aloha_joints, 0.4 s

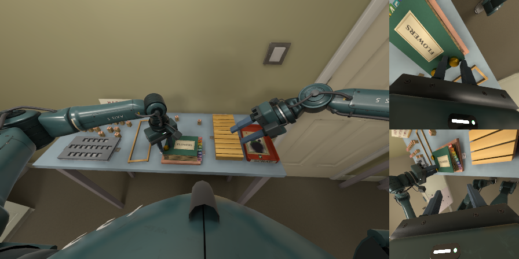R joints 114 60 -125 115 -42 43 27, 409 -134 1045, 0 72 -70, -2 -70 -72, 60. L joints 75 39 -86 105 -103 88 107, 432 142 927, 0 0 -100, -64 76 0, 31. Torso joints 442. Base. Head 3 46. Camera 110 4 1371, 70 3 -72, 5 -100 0
[1.310, 0.679, -1.508, 1.840, -1.790, 1.530, 1.860, 0.28, 1.990, 1.053, -2.174, 2.000, -0.741, 0.755, 0.475, 0.55, 0.442, 0.000, 0.000, 0.000, 0.050, 0.801]

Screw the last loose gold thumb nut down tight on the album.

[1.250, 0.672, -1.433, 1.836, -1.822, 1.582, 2.766, 0.28, 1.990, 1.053, -2.174, 2.000, -0.741, 0.755, 0.475, 0.55, 0.442, 0.000, 0.000, 0.000, 0.048, 0.800]
